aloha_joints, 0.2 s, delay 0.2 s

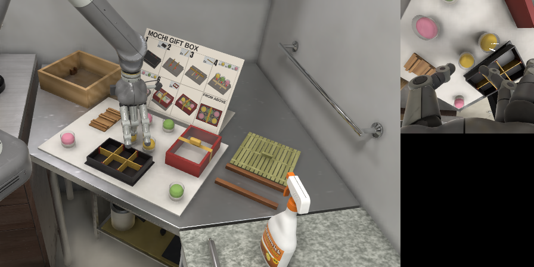R joints -19 39 -36 113 22 46 84, 543 -92 90, -2 -1 -100, -69 -72 2, 54, tips 0 -40 176, 30 125 157, 0 38 178, -30 125 157. Torso joints 844. Camera -260 -666 845, 73 29 -62, 45 -88 12
[-0.340, 0.682, -0.632, 1.973, 0.379, 0.811, 1.465, 0.35, 0.000, -0.040, 0.176, 0.030, 0.125, 0.157, 0.000, 0.038, 0.178, -0.030, 0.125, 0.157, 0.844]

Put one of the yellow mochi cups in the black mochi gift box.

[-0.314, 0.723, -0.600, 1.970, 0.427, 0.766, 1.451, 0.36, 0.000, -0.040, 0.175, 0.030, 0.125, 0.157, 0.000, 0.038, 0.178, -0.030, 0.125, 0.157, 0.844]
